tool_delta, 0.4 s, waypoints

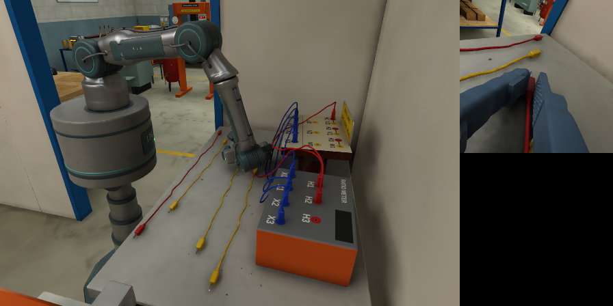R 7 513 1027, -21 33 92, 95 -14 27, 11. Base. Camera 532, -1 46 89, 100 2 0

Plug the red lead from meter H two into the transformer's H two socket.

R631511451524458476489 B500500500
